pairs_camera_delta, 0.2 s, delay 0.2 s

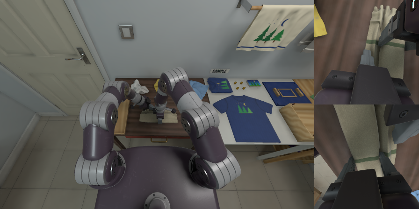R 21 97 909, 0 54 84, 2 -84 54, 70. L -29 29 950, 64 41 65, -1 85 -53, 0. Base. Head 0 57. Camera 1616, 0 -54 -84

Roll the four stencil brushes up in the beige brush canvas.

R: position x=+0 y=+0 z=+0 grip=-1 | L: position x=+0 y=-1 z=+3 | base forward=+0 left=+0 turn_left=+0.0
